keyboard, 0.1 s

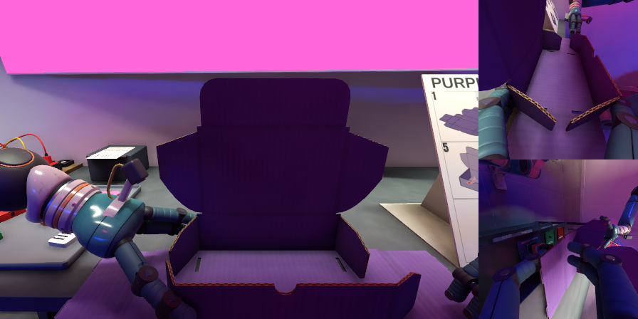R 258 234 193, -85 53 0, -53 -85 0, 28, tips 0 -23 146, 12 22 147, -12 21 147. L -51 210 247, 89 46 -2, 2 -7 -100, 126, tips 0 83 141, 12 -68 147, -12 -68 146. Base. Head 0 17. Camera 246, 0 30 96, 100 0 0

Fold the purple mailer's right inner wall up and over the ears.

R> x1 thumb 0 1 0 index 0 -1 0 middle 0 -1 0 L> x7
